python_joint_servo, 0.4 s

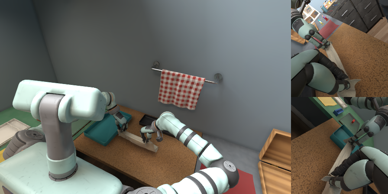R joints 75 58 -56 111 120 -72 -2, 452 -70 919, -5 2 -100, 6 100 1, 0, tips 12 31 105, 17 41 105, 3 38 106. L joints 60 43 -31 107 122 -103 4, 458 82 918, -5 -1 -100, 3 100 -1, 0, tips 12 -29 105, 16 -40 105, 3 -41 105. Torso joints 186. Base. Camera -53 -282 1559, 77 34 -55, 42 -91 4
right.servo_j([1.317, 1.019, -0.980, 1.946, 2.095, -1.259, -0.032])
right.gripper.move(0.000)
right.move_thumb(0.012, 0.031, 0.105)
right.move_index(0.017, 0.041, 0.105)
right.move_middle(0.003, 0.038, 0.106)
left.servo_j([1.043, 0.758, -0.533, 1.876, 2.129, -1.802, 0.076])
left.gripper.move(0.000)
left.move_thumb(0.012, -0.029, 0.105)
left.move_index(0.016, -0.040, 0.105)
left.move_middle(0.003, -0.041, 0.105)
torso.move(0.186)
base.move(0.000, 0.000, 0.000)

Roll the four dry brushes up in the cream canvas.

right.servo_j([1.374, 0.885, -0.975, 1.568, 2.227, -1.379, -0.225])
right.move_thumb(0.014, 0.047, 0.099)
right.move_index(0.016, 0.031, 0.101)
right.move_middle(0.004, 0.034, 0.103)
left.servo_j([1.191, 0.648, -0.561, 1.475, 2.156, -1.857, -0.109])
left.move_thumb(0.015, -0.046, 0.099)
left.move_index(0.016, -0.029, 0.100)
left.move_middle(0.004, -0.036, 0.103)
